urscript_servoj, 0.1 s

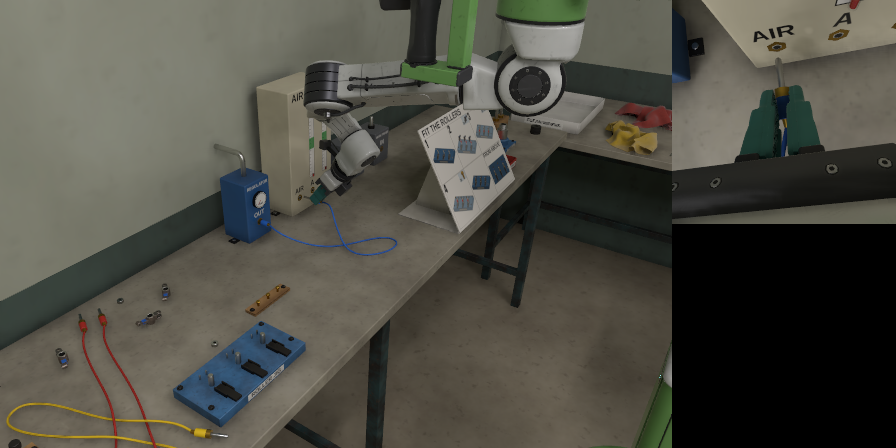R joints -19 84 124 88 -37 -53 80, 895 -145 69, 62 -1 -78, -1 -100 0, 12. Torso joints 578. Base. Camera 44 1003 798, 49 -72 -49, -82 -57 0
servoj([-0.3381, 1.4662, 2.1563, 1.5351, -0.6395, -0.9302, 1.3918])
rq_move(221)
set_torso([0.578])
set_base([0.000, 0.000, 0.0000])

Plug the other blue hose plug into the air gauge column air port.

servoj([-0.3247, 1.4621, 2.1580, 1.4903, -0.6707, -0.9071, 1.4260])
rq_move(255)
